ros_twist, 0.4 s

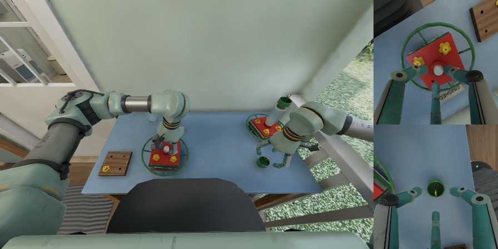R 362 -367 94, 0 0 -100, -63 78 0, 65, tips 0 -40 147, 35 20 147, -35 20 147. L 395 77 123, -1 19 -98, -1 98 19, 38, tips 0 27 147, 23 -13 146, -23 -14 146. Base. Camera 104 -2 599, 66 -1 -75, -1 -100 0

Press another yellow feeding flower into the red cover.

right_twist: {linear: {x: 0.000, y: -0.001, z: 0.000}, angular: {x: 0.00, y: 0.00, z: 0.00}}
right_gripper: {position: 0.065}
right_thumb: {thumb_x: 0.000, thumb_y: 0.000, thumb_z: 0.000}
right_index: {index_x: 0.000, index_y: 0.000, index_z: 0.000}
right_middle: {middle_x: 0.000, middle_y: 0.000, middle_z: 0.000}
left_twist: {linear: {x: 0.004, y: 0.003, z: -0.001}, angular: {x: -0.01, y: 0.00, z: 0.00}}
left_gripper: {position: 0.038}
left_thumb: {thumb_x: 0.000, thumb_y: 0.000, thumb_z: 0.000}
left_index: {index_x: 0.000, index_y: 0.000, index_z: 0.000}
left_middle: {middle_x: 0.000, middle_y: 0.000, middle_z: 0.000}
cmd_vel: {linear: {x: 0.000, y: 0.000}, angular: {z: 0.000}}
